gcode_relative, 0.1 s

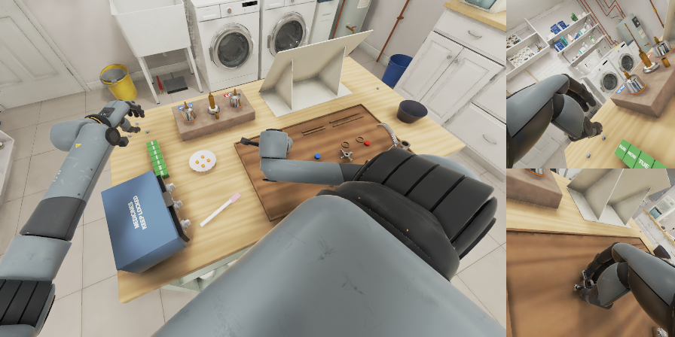R 393 -401 31, 1 0 -100, 38 -93 0, 24, tips 17 27 123, 25 66 125, 6 68 125, -13 41 60. L 744 -79 148, 33 -33 -89, -62 63 -47, 32, tips 17 -23 124, 26 -71 125, 6 -71 124, -15 -71 121. Base. Head -40 57. Camera 104 -46 634, 42 -36 -83, -65 -76 0

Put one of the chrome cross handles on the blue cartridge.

T1 G91 G1 X6.2 Y2.6 Z9.3 A0.0 B0.0 C1.8 S8.6
T2 G91 G1 X0.0 Y0.0 Z0.0 A0.0 B0.0 C0.0 S31.7
